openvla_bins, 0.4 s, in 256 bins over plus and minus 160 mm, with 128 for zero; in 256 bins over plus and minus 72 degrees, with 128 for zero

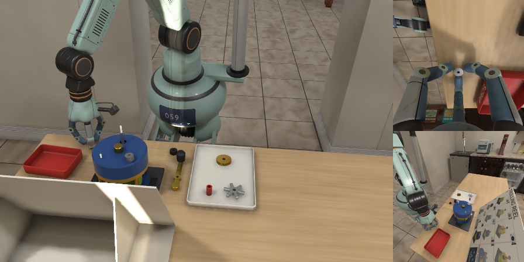R -320 29 1094, -1 82 57, -61 45 -66, 25, tips 0 -21 146, 17 11 147, -17 10 147. Base. Camera 661, 0 -82 -57

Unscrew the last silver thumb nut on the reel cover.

129 96 104 128 134 132 49 128 127 128 129 128 128 127 128 128 128 128 128
